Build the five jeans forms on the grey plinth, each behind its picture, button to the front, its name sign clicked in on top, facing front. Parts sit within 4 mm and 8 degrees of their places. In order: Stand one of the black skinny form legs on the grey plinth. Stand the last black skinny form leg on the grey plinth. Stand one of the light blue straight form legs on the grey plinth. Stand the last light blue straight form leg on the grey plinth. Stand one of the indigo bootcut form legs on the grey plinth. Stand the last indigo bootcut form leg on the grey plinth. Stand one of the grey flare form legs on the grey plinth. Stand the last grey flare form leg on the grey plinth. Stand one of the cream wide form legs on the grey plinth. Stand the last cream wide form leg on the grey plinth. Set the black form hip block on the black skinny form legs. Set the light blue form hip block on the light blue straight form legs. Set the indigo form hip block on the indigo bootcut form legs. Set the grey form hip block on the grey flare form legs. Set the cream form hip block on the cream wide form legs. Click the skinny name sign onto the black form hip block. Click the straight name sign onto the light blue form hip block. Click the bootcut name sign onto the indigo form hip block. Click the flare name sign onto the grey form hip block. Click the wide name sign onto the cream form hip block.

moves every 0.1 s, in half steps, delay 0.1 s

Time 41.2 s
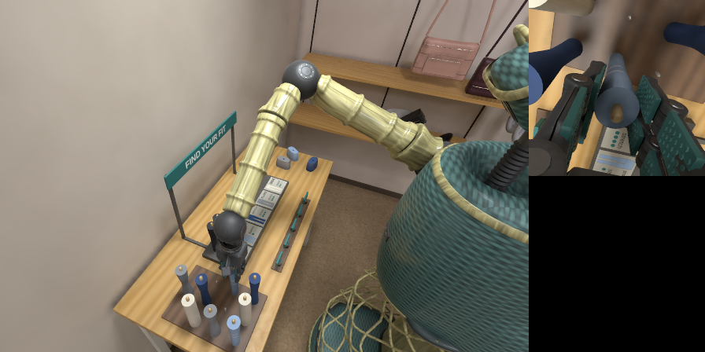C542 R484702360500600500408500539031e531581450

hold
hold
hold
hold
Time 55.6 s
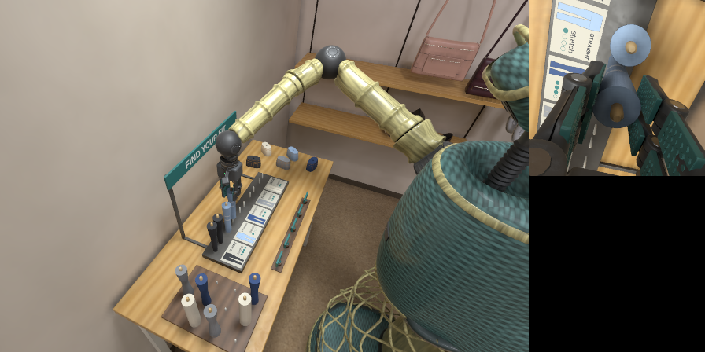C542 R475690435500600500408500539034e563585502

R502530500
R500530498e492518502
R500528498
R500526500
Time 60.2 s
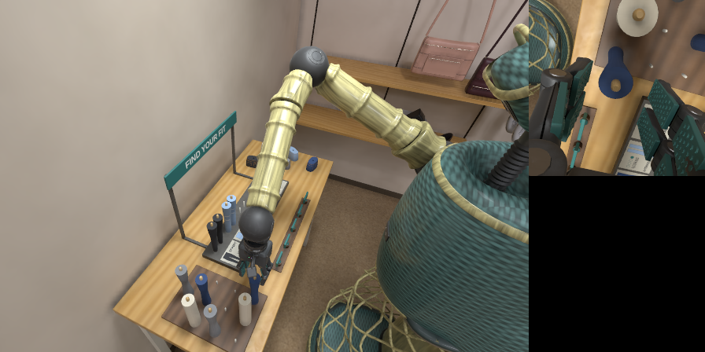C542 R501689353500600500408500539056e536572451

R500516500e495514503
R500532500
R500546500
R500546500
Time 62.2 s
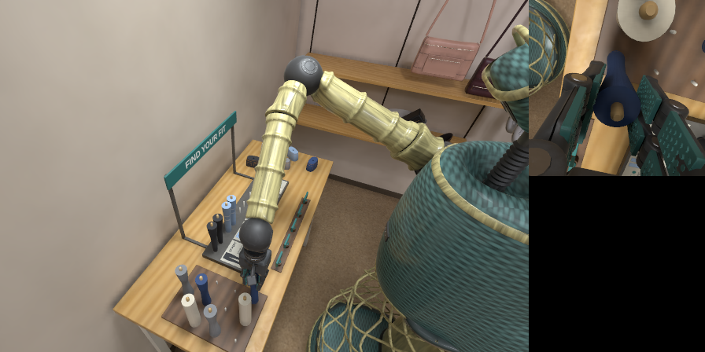C542 R501699353500600500408500539034e533578449

R499410525500500500500e535458539
R497422554e544464560
R495444583e548476580
R495462601e550488589
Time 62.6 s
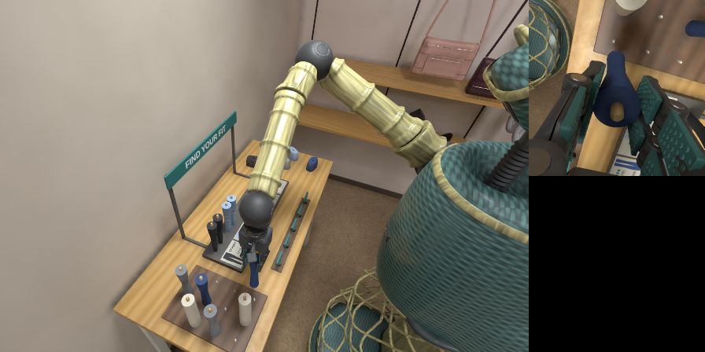C542 R501682361500600500408500539034e540569458

R493474610e552494591
R494480612e556500588
R493484610e557502584
R494492612e556508580
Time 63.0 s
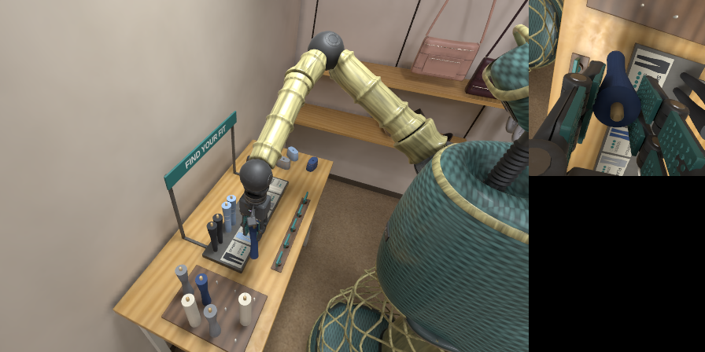C542 R499676388500600499408500539034e556568483

R494500612e553514576
R493512610e551520573
R493522610e549524567
R491528608e546528562
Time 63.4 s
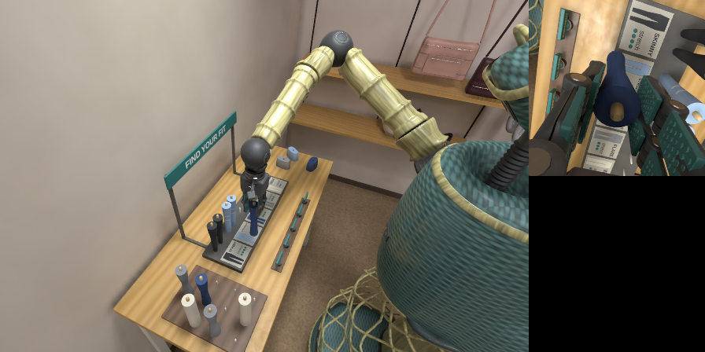C542 R498678412500600499408500539034e568572499

R486528607e545530558
R477526603e537530549
R466528599e527532539
R450526591e514532528
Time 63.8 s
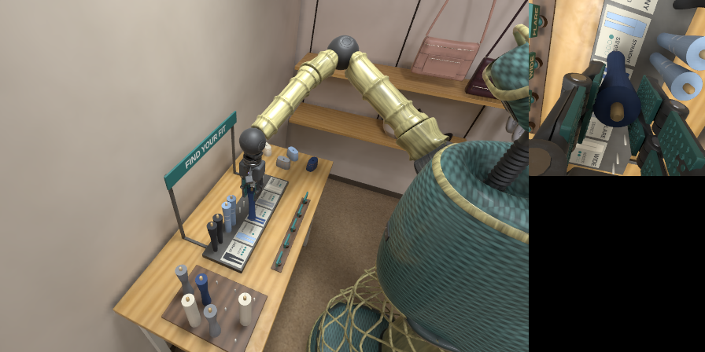C542 R494684435500600499408501539034e576580510

R442526582e501532516
R444518563e493524506
R456512540e490516500
R475504518
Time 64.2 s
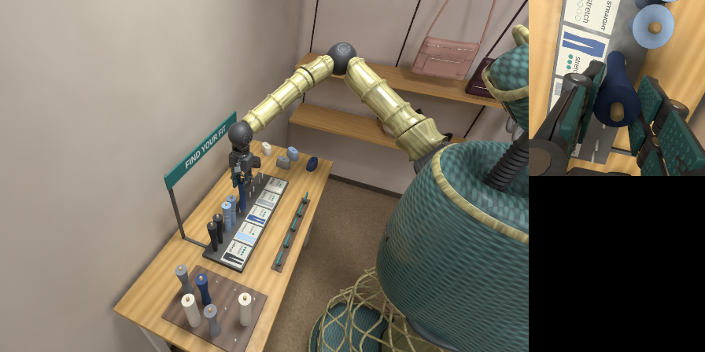C542 R483689450501600499408501539034e575586512

hold
hold
hold
hold
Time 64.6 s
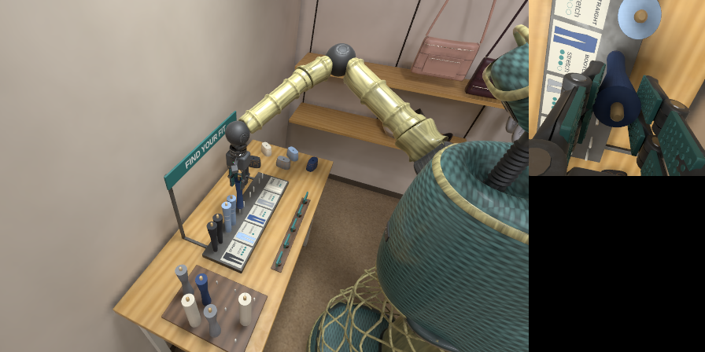C542 R482689451500600500408500539034e575586512

hold
hold
R499498496
hold
hold
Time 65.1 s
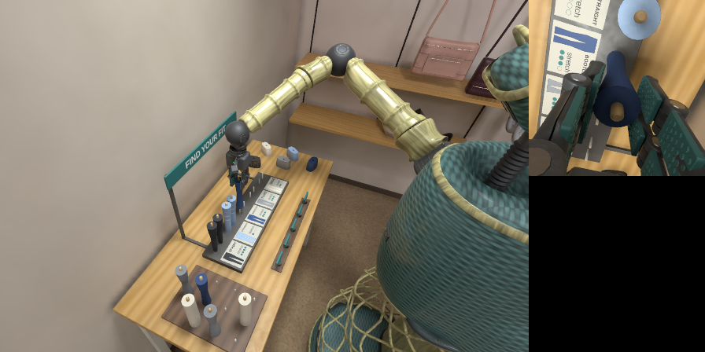C542 R482689450500600500408500539034e575585512

hold
R500502500
R500508500
R500516500
R500522500
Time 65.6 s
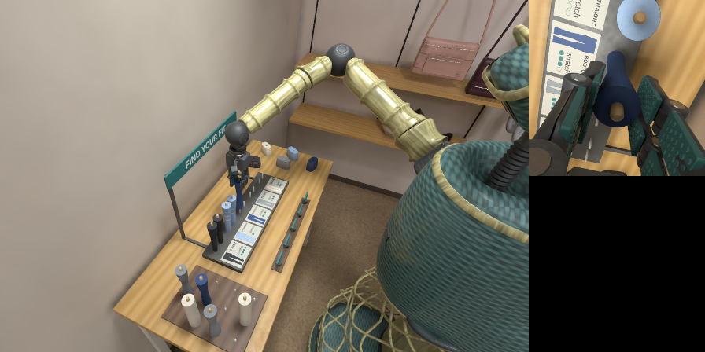C542 R482690450500600500408500539034e574586512

R500528500
R502530498
R502530498
R502526498e492516502
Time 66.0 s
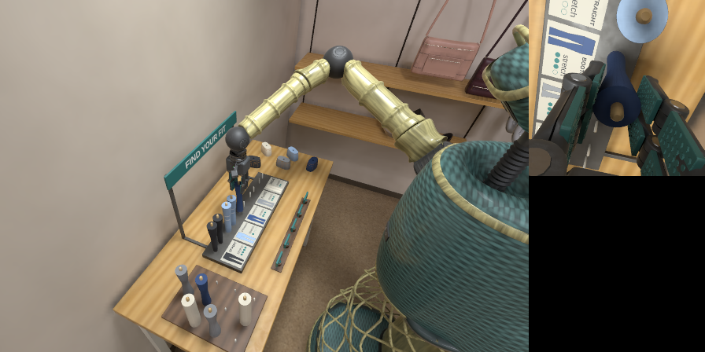C542 R482695450500600500408500539034e573588511

R500518498e495516503
R500510498
R500504498
hold
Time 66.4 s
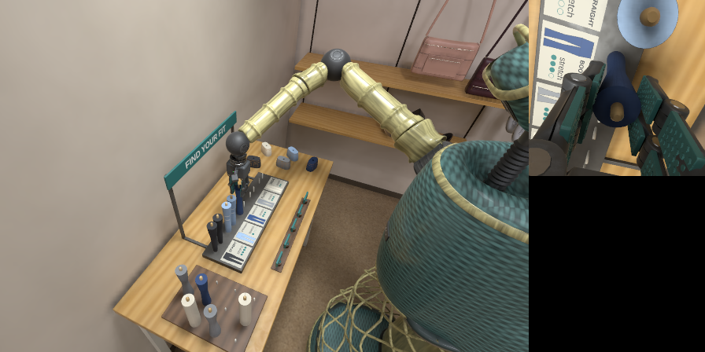C542 R482699450500600500408500539034e572590512

hold
R500500500
hold
hold
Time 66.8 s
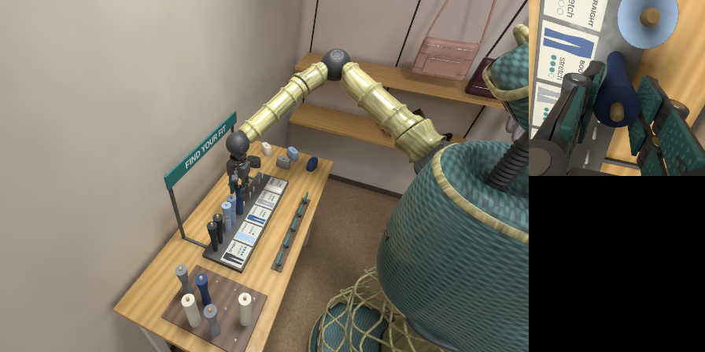C542 R482699450500600500408500539034e572590512

hold
R500500498500500500522
hold
hold
hold
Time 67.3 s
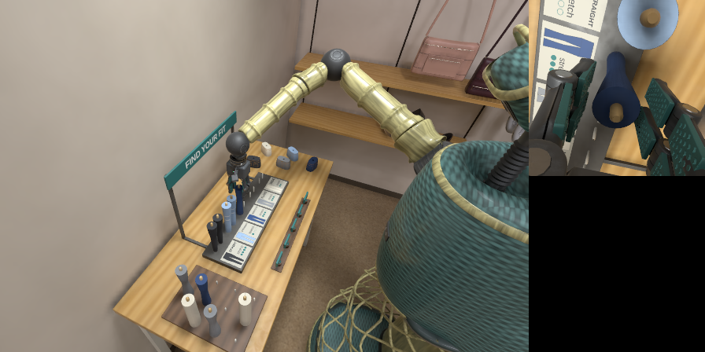C542 R482699450500600500408500539056e572590512

R500498500
R500482500
R502458498
R501430494e516472501
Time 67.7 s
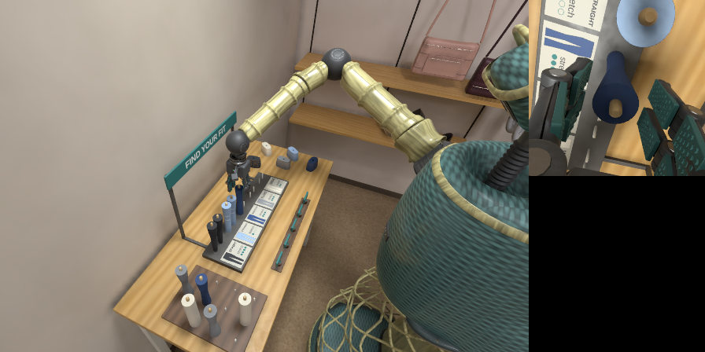C542 R482695450500600500408500539056e573588512

R499412486e515464495
R492414465e502460483
R489428441e483462467
R482454418e464472455
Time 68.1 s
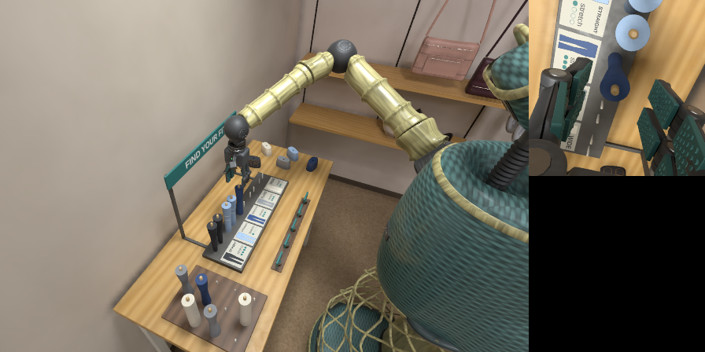C542 R481678443500600500408500539056e573580508

R479476404e449480446
R478492398e442488441
R478498398e441492437
R480502398e443494435
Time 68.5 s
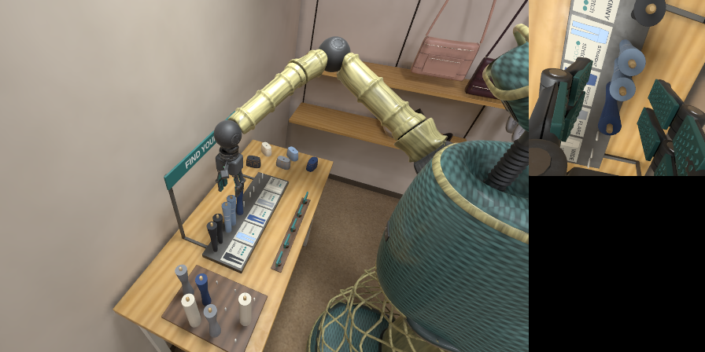C542 R475675422500600500408500539056e561576496

R479502396e445496434
R479502396e446498432
R480504398e448500429
R478502398e449502427
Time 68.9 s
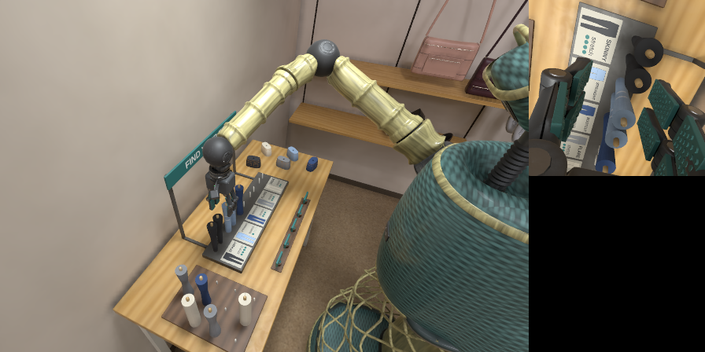C542 R470675400500600500408500539056e549576481

R480502398e453502424
R480506398e455506424
R480508398e456510421
R480516400e456516421
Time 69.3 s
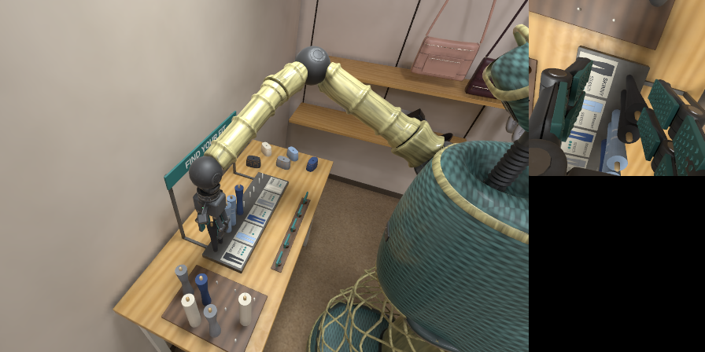C542 R466676381500600500408500539056e541576468

R479526404e458520421
R480538408e459528423
R483546414e462534426
R487544431e471532441
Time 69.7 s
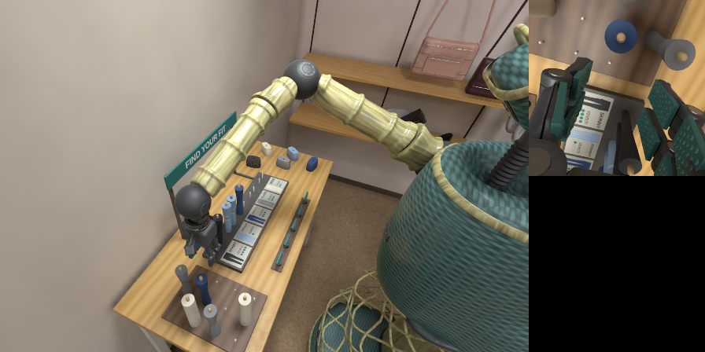C542 R461683360500600500408500539056e531581451

R490534453
R495518477
hold
hold
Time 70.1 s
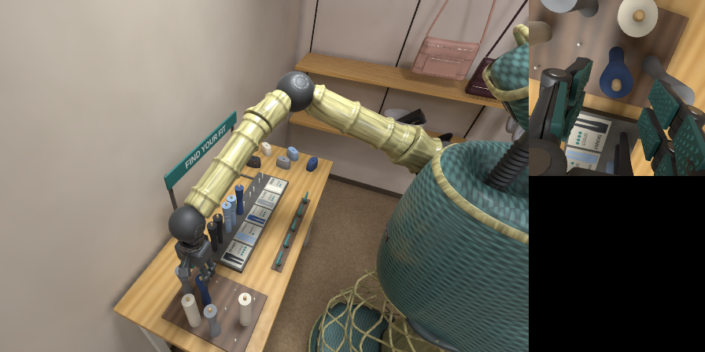C542 R459689351500600500408500539056e527586440

R500500502
hold
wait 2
R500500502
hold
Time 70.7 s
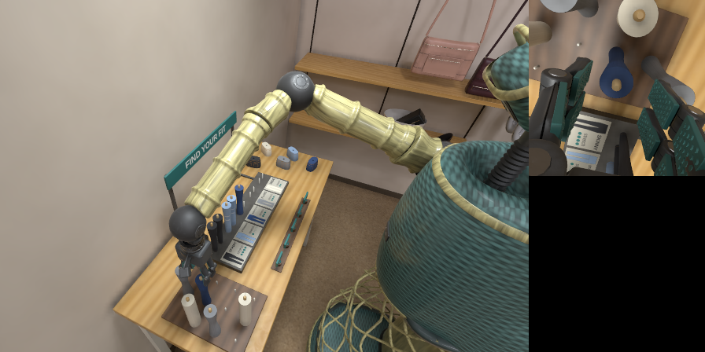C542 R460689351500600500408500539056e527586441

hold
R500516500
R500534500
R500546500
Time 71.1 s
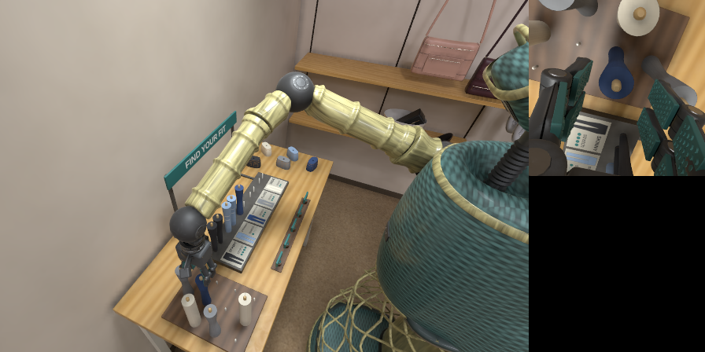C542 R460691352500600500408500539056e526587441

R500548500e489528498
R502542500e489530498
R502532500
R500516500
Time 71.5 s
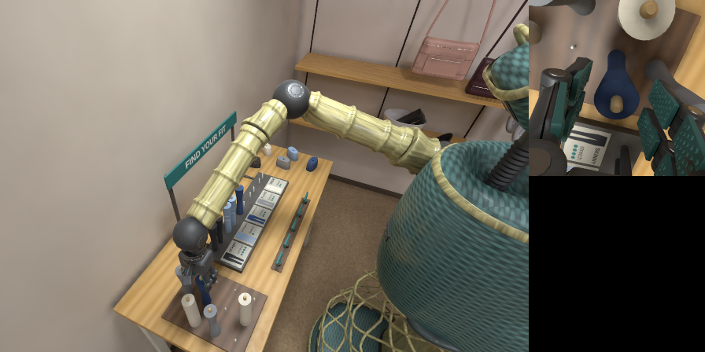C542 R460701352500600500408500539056e524592440

hold
hold
R502500500500500500460
R500500500500500500460
R500500498500500500460
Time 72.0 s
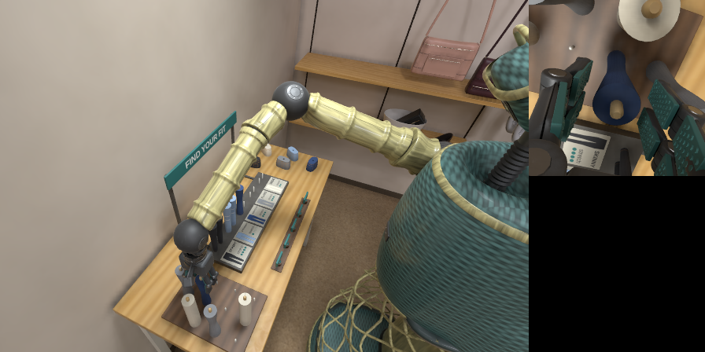C542 R460702352500600500408500539056e524593440

R500498498500500500471
hold
R500500500
hold
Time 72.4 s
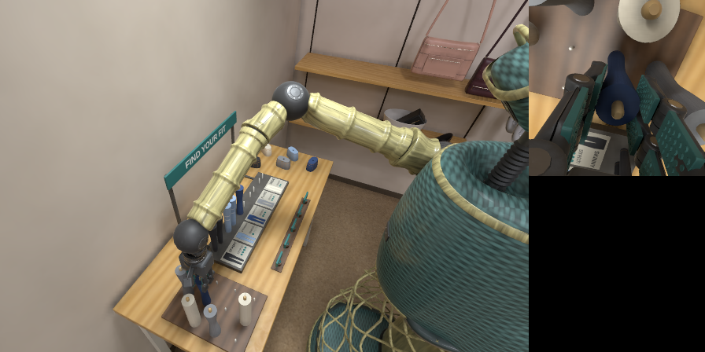C542 R460702352500600500408500539032e524593439

hold
R502474500
R502446502
R504422507e518458517
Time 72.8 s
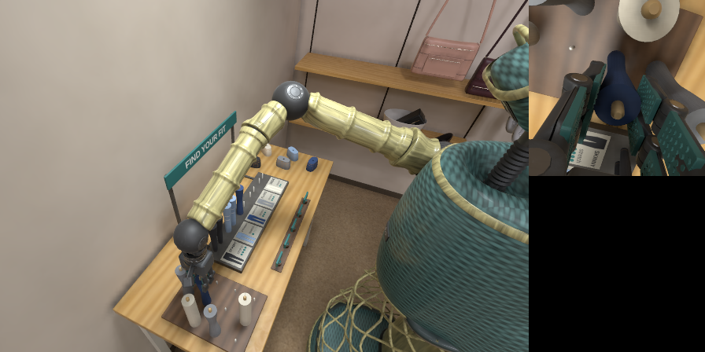C542 R460699352500600500408500539034e525589440

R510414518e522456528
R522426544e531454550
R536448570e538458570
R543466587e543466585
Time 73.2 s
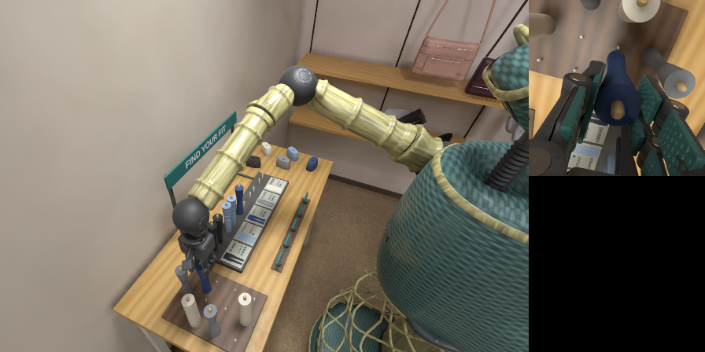C542 R463683358499600500408499539034e532580450

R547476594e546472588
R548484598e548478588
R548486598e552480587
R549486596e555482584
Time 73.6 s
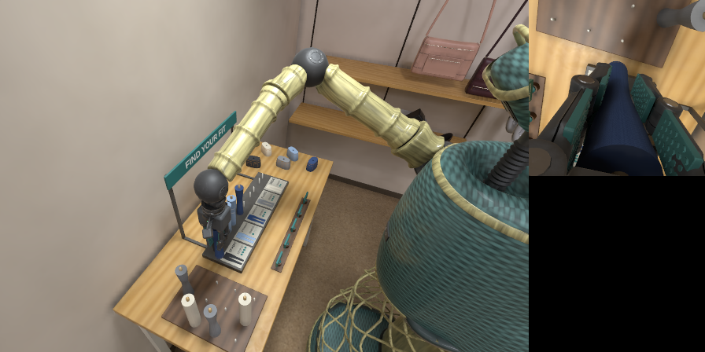C542 R472678376499600500408499539025e540575465

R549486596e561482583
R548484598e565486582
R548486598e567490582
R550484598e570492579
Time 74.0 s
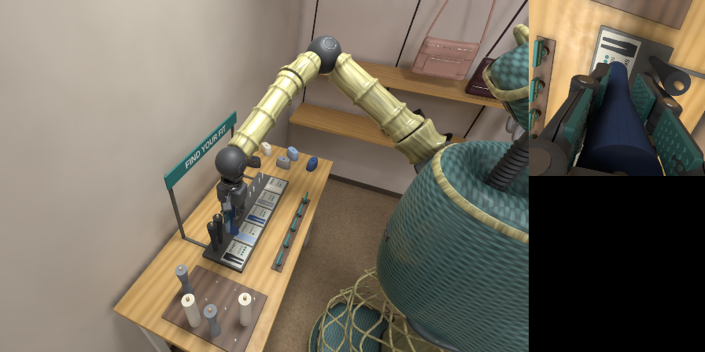C542 R484674399499600499408499539025e558571487

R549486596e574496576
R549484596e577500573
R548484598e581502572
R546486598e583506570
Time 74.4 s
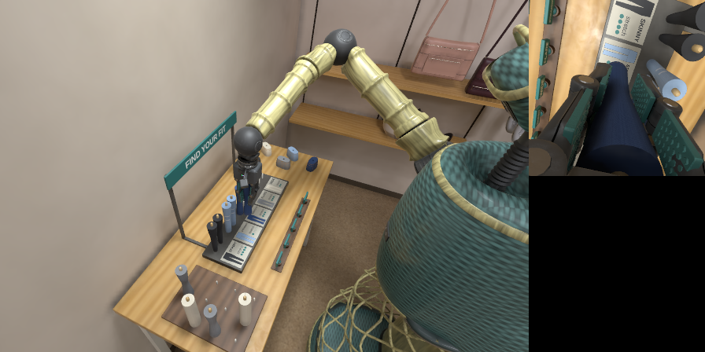C542 R495671419499600499408500539025e575570504

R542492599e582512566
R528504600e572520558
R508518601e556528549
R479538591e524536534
